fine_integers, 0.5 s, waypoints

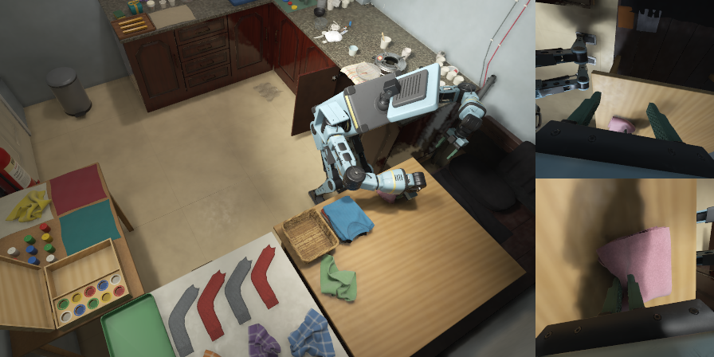R 510 -49 794, -22 0 -97, -97 0 22, 11. L 430 283 908, 0 -34 -94, 100 0 0, 79. Base. Camera 1056 -1142 2361, -50 27 -83, 44 90 3
50959,-4941,79399,21060,-21024,-2428,1113,42984,28266,90761,20338,20353,-3534,7940,0,0,0

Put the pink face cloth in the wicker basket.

47173,-6359,90395,21759,-21694,-1021,601,42977,28269,90769,20337,20352,-3527,7940,0,-23,-1
